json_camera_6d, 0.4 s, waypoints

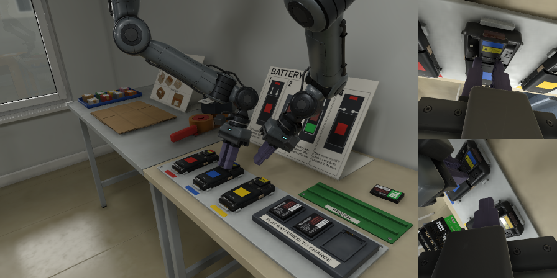R 144 58 892, -52 71 48, 86 40 33, 0. L 52 77 948, -27 95 14, 58 28 -77, 18. Base. Camera 489, -8 -92 -40
{"right": {"position": [0.144, 0.058, 0.892], "rotation": [-0.040, -0.581, 0.813, 0.856, 0.400, 0.328], "gripper": 0.000}, "left": {"position": [0.052, 0.077, 0.948], "rotation": [0.770, 0.127, 0.626, 0.577, 0.280, -0.767], "gripper": 0.018}, "base": [0.000, 0.000, 0.000]}

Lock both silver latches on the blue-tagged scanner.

{"right": {"position": [0.145, 0.058, 0.892], "rotation": [-0.040, -0.581, 0.813, 0.856, 0.400, 0.328], "gripper": 0.000}, "left": {"position": [0.052, 0.081, 0.950], "rotation": [0.770, 0.125, 0.626, 0.578, 0.279, -0.767], "gripper": 0.047}, "base": [0.000, 0.000, 0.000]}
